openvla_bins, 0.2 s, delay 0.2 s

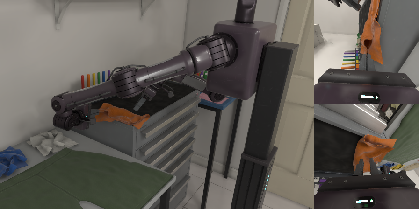R -93 12 1308, -60 76 25, 0 32 -95, 18. L -275 35 1294, 39 -13 91, -15 97 21, 2. Base. Camera 1545, 7 -92 -39

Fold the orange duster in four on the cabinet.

112 119 134 127 112 125 26 126 127 129 128 127 128 0 128 128 128
